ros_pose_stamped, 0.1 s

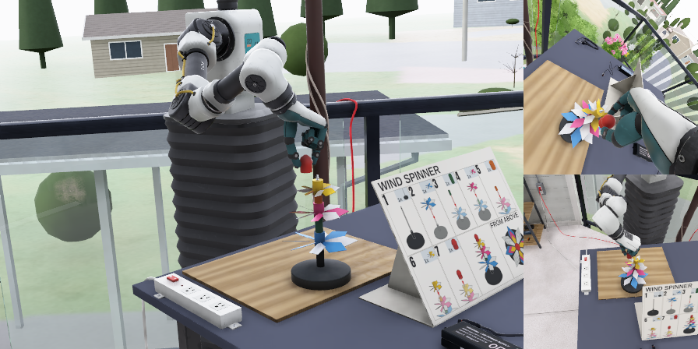R 478 -475 292, 0 0 -100, 51 86 0, 13, tips 15 28 124, 15 66 125, 7 45 63, -10 43 56, -22 42 51. Base. Camera 1102 -1669 595, -51 83 -24, 86 51 -6
pose: {position: {x: 0.4782, y: -0.4752, z: 0.2916}, orientation: {x: 0.264, y: 0.965, z: -0.001, w: 0.001}}
gripper: {position: 0.0129}
thumb: {thumb_x: 0.0153, thumb_y: 0.0275, thumb_z: 0.1241}
index: {index_x: 0.0151, index_y: 0.0661, index_z: 0.1251}
middle: {middle_x: 0.0067, middle_y: 0.0447, middle_z: 0.0628}
ring: {ring_x: -0.0101, ring_y: 0.0433, ring_z: 0.0556}
little: {little_x: -0.0219, little_y: 0.0415, little_z: 0.0507}
base: {forward: 0.0000, left: 0.0000, turn_left: 0.000}

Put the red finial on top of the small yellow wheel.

pose: {position: {x: 0.4888, y: -0.4450, z: 0.2968}, orientation: {x: 0.223, y: 0.975, z: -0.001, w: 0.001}}
gripper: {position: 0.0000}
thumb: {thumb_x: 0.0162, thumb_y: 0.0410, thumb_z: 0.1202}
index: {index_x: 0.0176, index_y: 0.0531, index_z: 0.1216}
ring: {ring_x: -0.0103, ring_y: 0.0436, ring_z: 0.0554}
little: {little_x: -0.0214, little_y: 0.0410, little_z: 0.0510}
base: {forward: 0.0000, left: -0.0001, turn_left: 0.000}
